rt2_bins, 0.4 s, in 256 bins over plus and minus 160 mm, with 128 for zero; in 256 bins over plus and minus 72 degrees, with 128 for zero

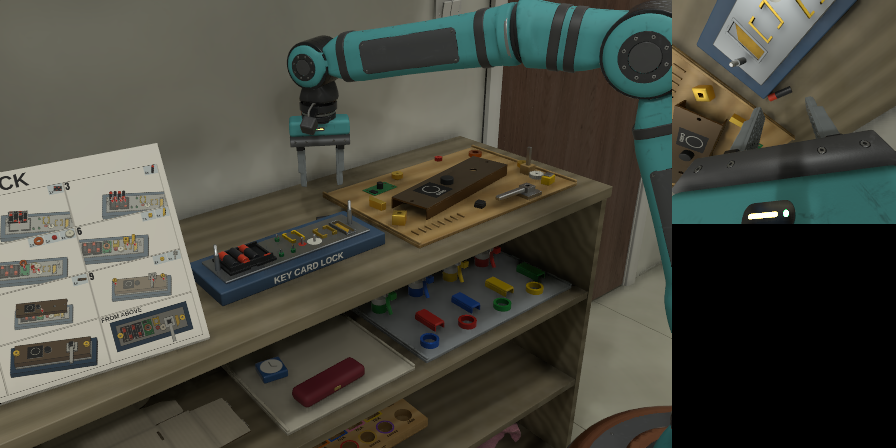R 795 86 97, 0 1 -100, 78 63 0, 58. Base. Camera 32 1051 592, 54 -72 -43, -81 -59 -4

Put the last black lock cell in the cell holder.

0 129 118 104 128 128 141 121 128 128 128
